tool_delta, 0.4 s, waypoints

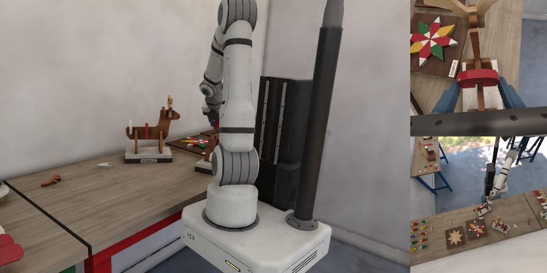R 82 292 1302, 24 80 56, 91 2 -42, 62. Base. Camera 490, 1 26 97, 100 -5 0

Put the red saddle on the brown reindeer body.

R490501508500500500490 B500500500
